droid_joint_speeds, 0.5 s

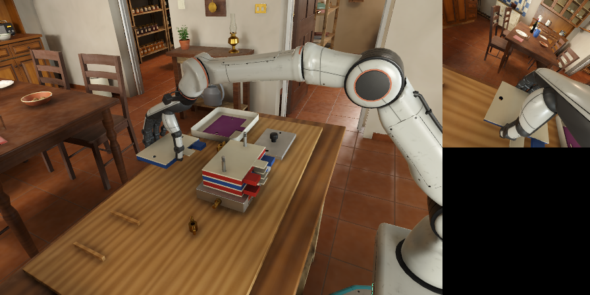R joints 1 34 65 -10 51 -5, 841 33 99, 2 15 -99, 99 -14 0, 115, tips 23 0 177, 30 135 179, 5 138 178, -18 140 172, -39 135 152. Torso joints 379. Base. Camera 302 627 566, 41 -75 -52, -89 -46 -5

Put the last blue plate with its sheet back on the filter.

[0.00, -0.59, 0.50, -0.04, 0.11, -0.02, 0.27, 0.000, 0.000, 0.000, 0.000, 0.000, 0.000, 0.000, 0.000, 0.000, 0.000, 0.000, 0.000, 0.000, 0.000, 0.000, 0.000, 0.000, 0.000, 0.000]
